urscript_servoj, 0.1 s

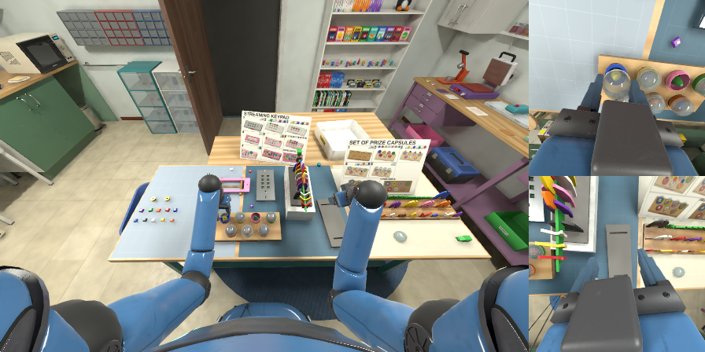R joints 12 8 136 1 -111 -25, 495 -299 1061, 52 -10 -85, 18 -96 22, 73. L joints -3 13 104 0 -111 0, 522 190 918, 11 -1 -99, -6 -100 0, 48. Torso joints 707. Base. Head 0 49. Camera 108 0 1630, 66 0 -75, 0 -100 0
servoj([0.2063, 0.1391, 2.3673, 0.0143, -1.9447, -0.4366]) # right
rq_move(58) # right
servoj([-0.0578, 0.2341, 1.8150, 0.0010, -1.9436, -0.0027]) # left
rq_move(125) # left
set_torso([0.707])
set_base([0.000, 0.000, 0.0000])
set_head([-0.0019, 0.8492])

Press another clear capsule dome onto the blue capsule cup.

servoj([0.3175, 0.1459, 2.3016, 0.0047, -1.9457, -0.4845]) # right
rq_move(135) # left
set_base([0.000, 0.000, 0.0003])
set_head([-0.0047, 0.8492])
